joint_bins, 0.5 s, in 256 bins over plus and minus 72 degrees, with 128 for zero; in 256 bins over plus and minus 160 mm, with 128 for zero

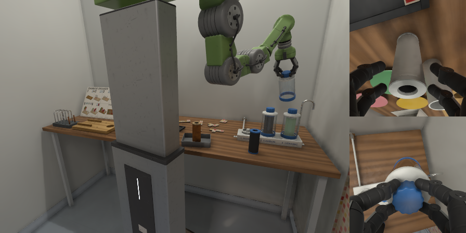R joints 18 8 80 40 133 130 -160, 614 -373 397, 39 -13 -91, 5 -99 16, 19, tips 18 -17 145, 18 18 145, -18 20 146, -18 -19 145. L joints 29 -17 24 101 18 -111 -9, 373 446 112, 9 40 -91, -97 22 1, 63, tips 18 39 146, 18 -40 146, -18 -40 146, -18 40 147. Torso joints 842. Base. Camera -565 -456 482, 78 55 -29, 57 -82 -3

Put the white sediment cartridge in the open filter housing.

128 128 128 128 128 128 128 9 128 128 128 128 128 128 128 128 128 128 128 128 129 129 127 127 127 130 126 47 128 115 126 128 144 124 128 145 124 128 111 124 128 128 128 128
